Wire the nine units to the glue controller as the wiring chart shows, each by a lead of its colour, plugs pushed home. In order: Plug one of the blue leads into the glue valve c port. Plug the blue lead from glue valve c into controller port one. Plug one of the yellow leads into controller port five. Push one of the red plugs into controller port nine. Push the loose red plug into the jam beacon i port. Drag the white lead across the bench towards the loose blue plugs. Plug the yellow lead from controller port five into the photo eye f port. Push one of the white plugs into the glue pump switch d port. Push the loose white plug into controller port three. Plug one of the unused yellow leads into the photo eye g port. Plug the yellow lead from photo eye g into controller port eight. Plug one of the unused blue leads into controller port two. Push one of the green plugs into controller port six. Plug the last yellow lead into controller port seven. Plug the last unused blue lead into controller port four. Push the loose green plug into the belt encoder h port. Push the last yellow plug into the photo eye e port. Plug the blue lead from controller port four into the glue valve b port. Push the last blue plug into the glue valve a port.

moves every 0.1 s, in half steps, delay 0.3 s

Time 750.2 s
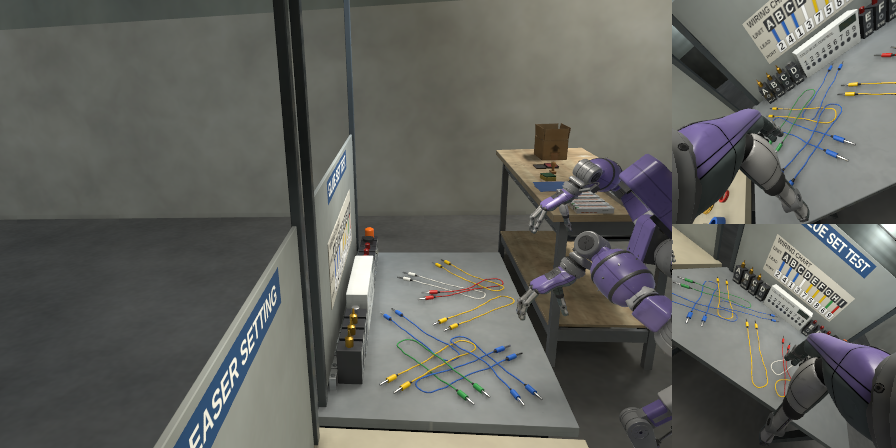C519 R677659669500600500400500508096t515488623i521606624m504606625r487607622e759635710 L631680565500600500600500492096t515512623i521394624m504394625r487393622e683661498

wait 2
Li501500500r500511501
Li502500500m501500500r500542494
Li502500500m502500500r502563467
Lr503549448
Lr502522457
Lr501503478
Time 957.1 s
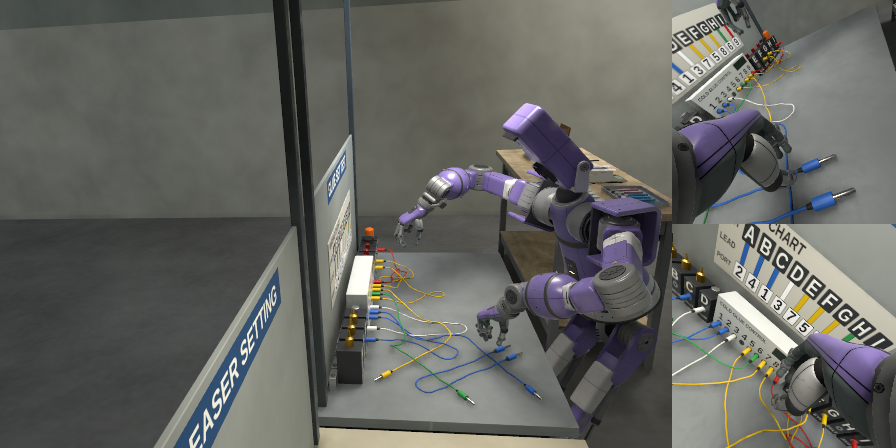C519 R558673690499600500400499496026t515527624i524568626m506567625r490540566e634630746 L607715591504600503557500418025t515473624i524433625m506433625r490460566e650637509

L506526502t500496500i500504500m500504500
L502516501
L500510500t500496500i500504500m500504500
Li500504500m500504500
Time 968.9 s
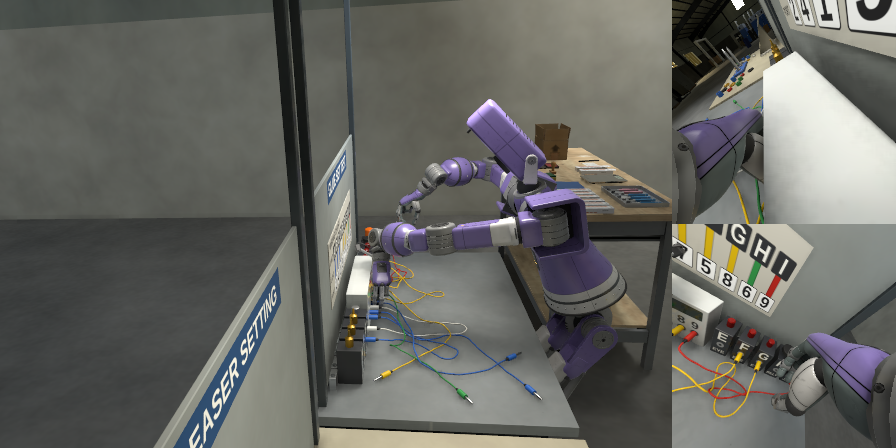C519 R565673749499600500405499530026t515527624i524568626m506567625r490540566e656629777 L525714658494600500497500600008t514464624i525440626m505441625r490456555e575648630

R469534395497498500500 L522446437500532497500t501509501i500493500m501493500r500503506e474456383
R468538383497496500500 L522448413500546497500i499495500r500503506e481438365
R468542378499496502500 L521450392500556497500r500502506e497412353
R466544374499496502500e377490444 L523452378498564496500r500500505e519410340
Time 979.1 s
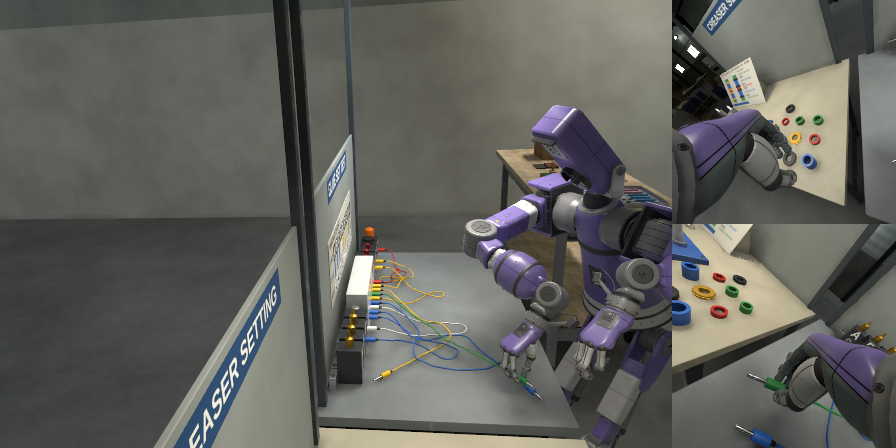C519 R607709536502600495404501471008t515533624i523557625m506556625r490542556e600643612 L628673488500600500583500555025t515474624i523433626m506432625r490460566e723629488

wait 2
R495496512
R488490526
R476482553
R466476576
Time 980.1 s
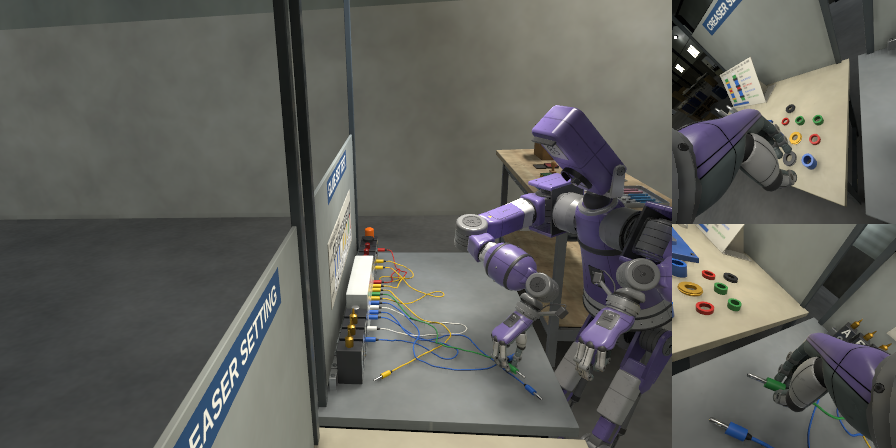C519 R603706547502600495404500471008t515533624i523557625m506556625r490542556e594641623 L628673488500600500583500555025t515474624i523433626m506432625r490460566e723629488

R449462615503502500500e496466628
R452464614503502500500e509470631
R450462617503502500500e522472637
R452464614504502498500e534478632
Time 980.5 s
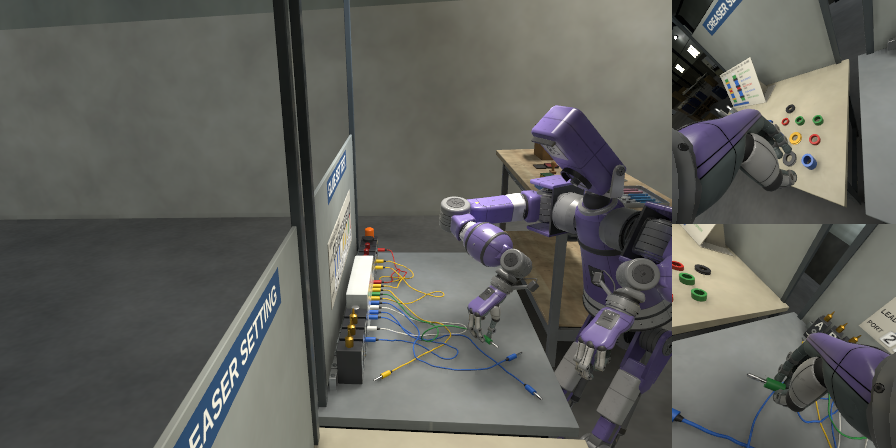C519 R592698572501600496404500473008t515533624i523557625m506556624r490542556e588633649 L628673488500600500583500555025t515474624i523433626m506432625r490460566e723629488

R449462615503504500500e548482625
R448462616
R451464616503502500500
R451462616
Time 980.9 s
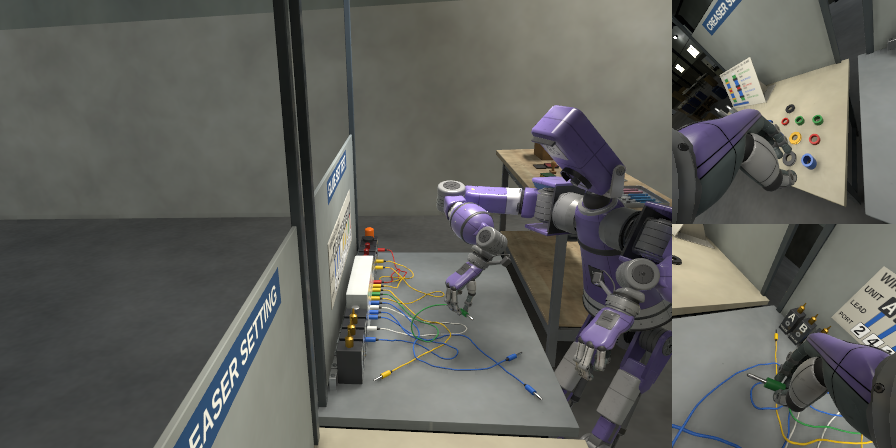C519 R581690597501600497403500474008t515533624i523557625m506556624r490542556e592627678 L628673488500600500583500555025t515474624i523433626m506432625r490460566e723629488

R449460615503502500500
R450464610
R456466604502502501500i499491497m500496499r500501499
R463470589502502501500
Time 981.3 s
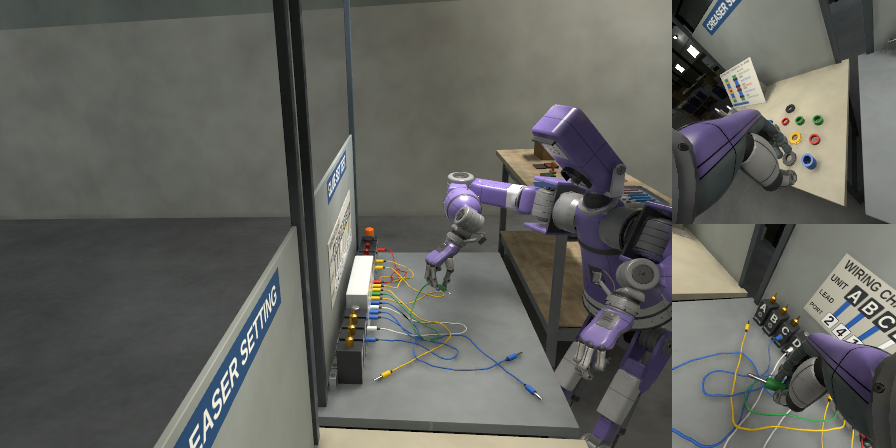C519 R570681622501600498403500476008t515533624i523557625m506556625r490542556e607626704 L628673488500600500583500555025t515474624i523433626m506432625r490460566e723628488

R474480562
R482488537
R491496516
R498498506t502515496i498492498m500493497
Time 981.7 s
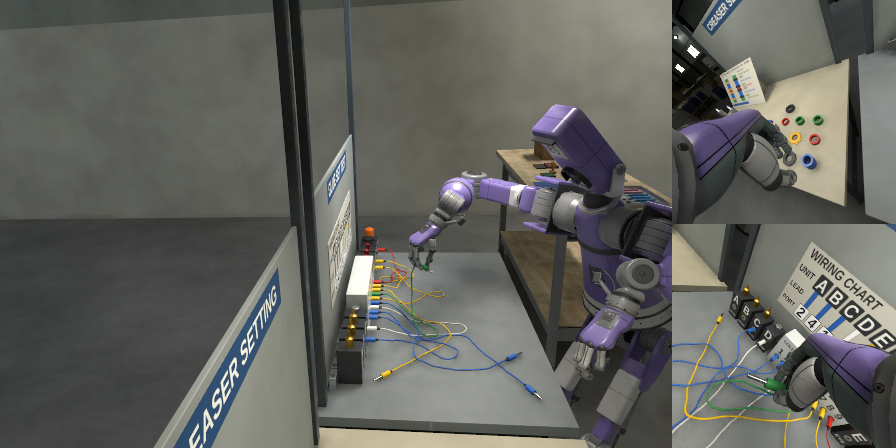C519 R561674644500600499403500477008t514533624i524556625m506556625r490543555e621629717 L628673488500600500583500555025t515474624i523433626m506432625r490460566e723628488

hold
hold
B501500499
B509500494
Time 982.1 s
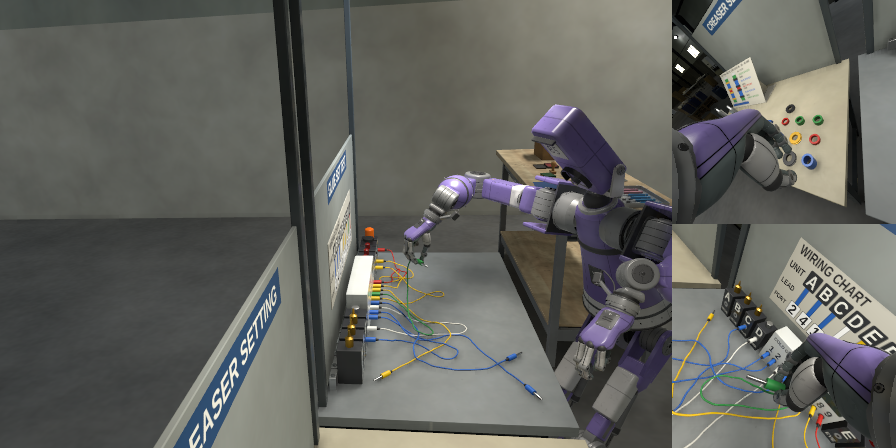C519 R559672649500600500403500477008t514533624i524556625m506556625r490543555e624630719 L628673488500600500583500555025t515474624i523433626m506432625r490460566e723628488

B523499484
B538499474
R490506497501500498500 B550499466
B555498463
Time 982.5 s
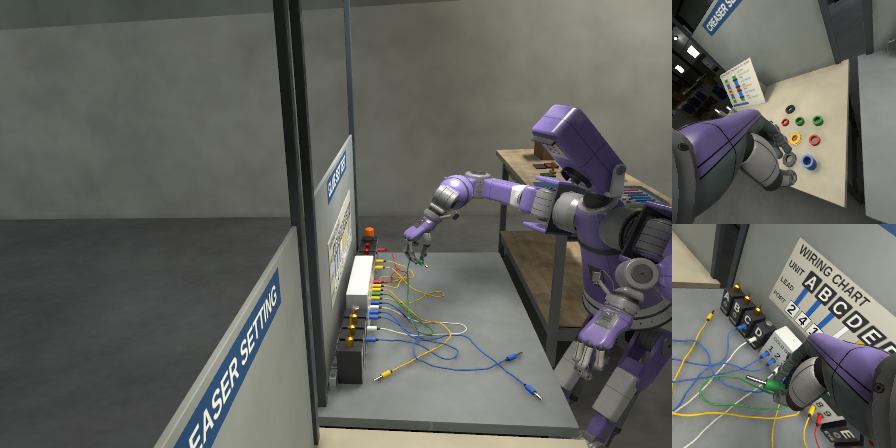C519 R558672650500600500403500478008t514533624i524556626m507556625r490543555e623630719 L627672489500600500584500555025t515474624i523433626m506432625r490460566e721628488

B553498463
B545499469
B533499477
B517499488
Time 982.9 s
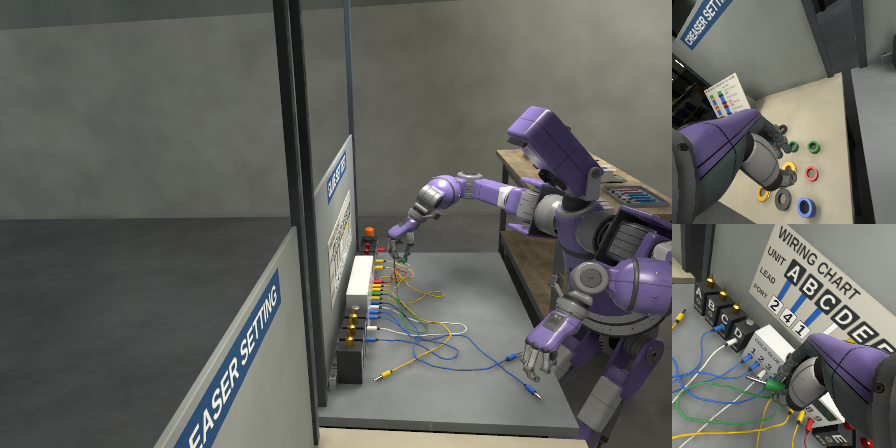C519 R543672656500600500401500487008t514533624i524556626m507556625r490543555e615630718 L596673489500600500589500546025t515474624i523433626m506432625r490460566e691628479

hold
hold
hold
hold
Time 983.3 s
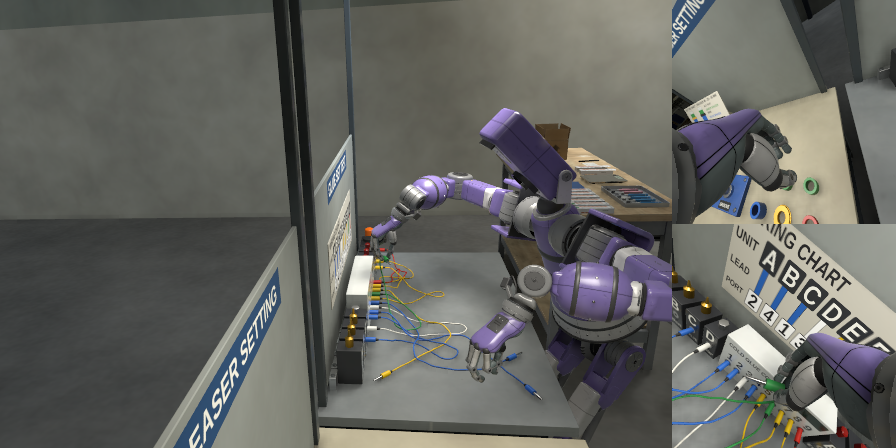C519 R531673662501600500400501494008t514533624i524556626m507556625r490543555e608630719 L572673491501600500592499540025t515474624i523433626m506432625r490460566e666628475

hold
hold
hold
R502502501502508501500
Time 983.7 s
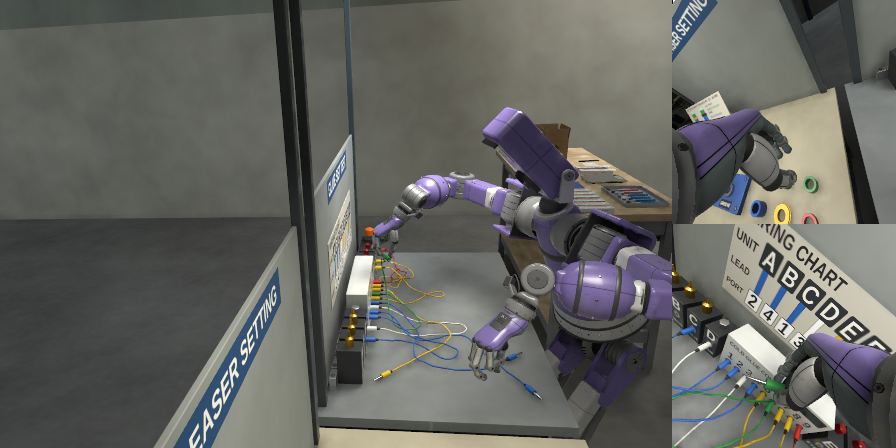C519 R533672662500600500400500494008t514533624i524556626m507556625r490543555e609630719 L574673491500600500592500540025t515474624i523433626m506432625r490460566e667628475

R502506504505518504500
R505512507509532505500
R505518512515546505500
R507524519519558506500
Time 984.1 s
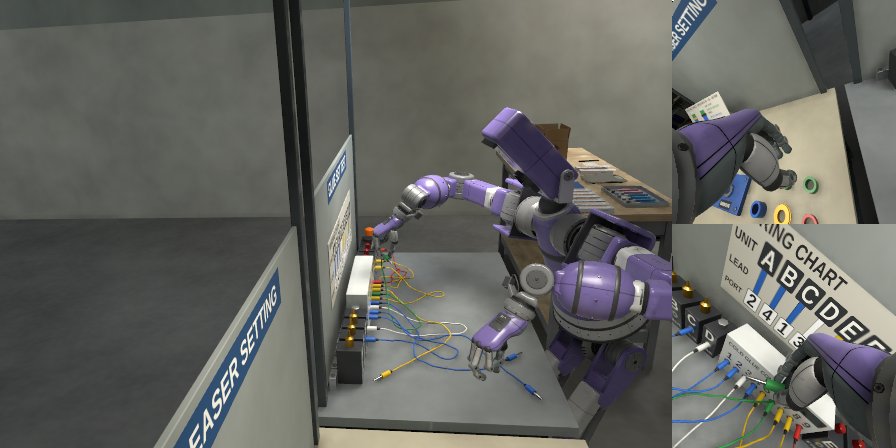C519 R533673662500600501400500496008t514533624i524556626m507556625r490543555e609630719 L574673491500600500592500540025t515474624i523433626m506432625r490460566e667628475

R508526528519564506500
R508526533519564503500
R509526542516562500500
R509526548514558499500e465500476
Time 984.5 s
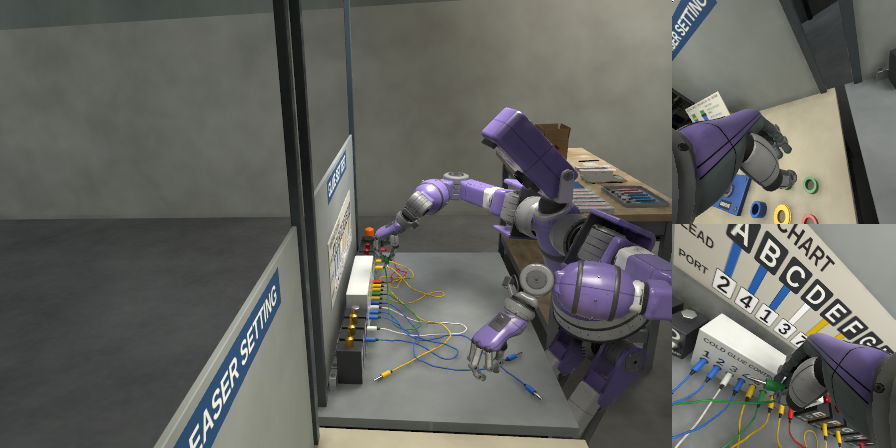C519 R534676665498599510404495528008t514533624i524556626m507556625r490543555e603629716 L573673491500600500592500540025t515474624i523433626m506432625r490460566e667628475

R510528553513556498500e476500485
R512528560508554497500e490502494
R514526567505552497500
R514526573504548498500
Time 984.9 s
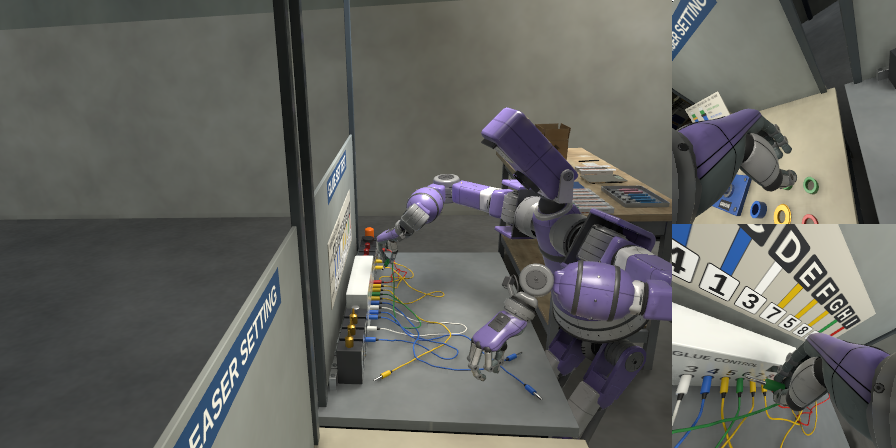C519 R536682675504598521427488567008t514533624i524556626m507556625r490543555e594630710 L573673491500600500592500540025t515474624i523433626m506432625r490460566e667628475

R515528578503544500500
R517526585500542503500
R518526589497538503500
R517526597496536505500
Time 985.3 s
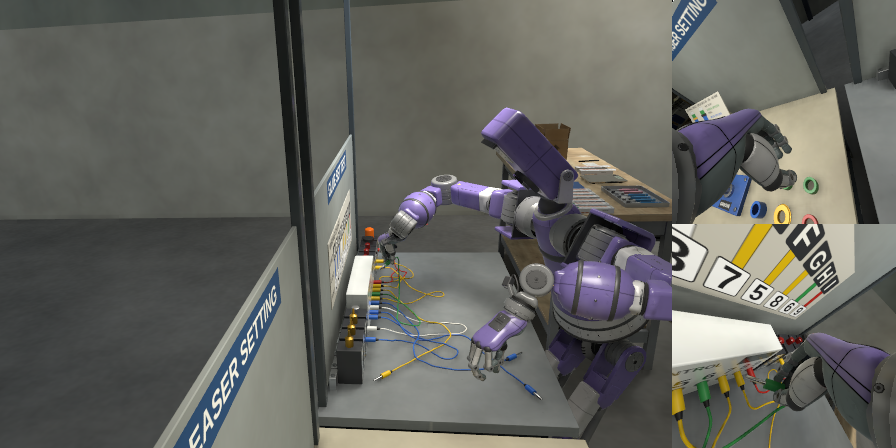C519 R539688689514597522457486589008t514533624i524556626m507556625r490543555e593631710 L573673491500600500592500540025t515474624i523433626m506432625r490460566e667628475

R521528605496534507500
R521526610495530509500
R523526615495528512500
R524526620494526516500
